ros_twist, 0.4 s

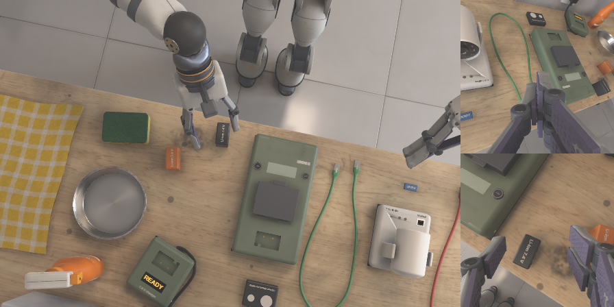R 468 -100 96, 46 28 -84, 51 -86 -1, 70. L 455 265 177, 59 -54 -60, -32 -84 44, 0. Camera 632 -33 990, -14 -3 -99, -21 98 0

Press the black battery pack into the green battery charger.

right_twist: {linear: {x: 0.001, y: -0.027, z: -0.004}, angular: {x: 0.24, y: -0.19, z: 1.08}}
right_gripper: {position: 0.070}
left_twist: {linear: {x: 0.000, y: 0.000, z: 0.000}, angular: {x: 0.00, y: 0.00, z: 0.00}}
left_gripper: {position: 0.000}
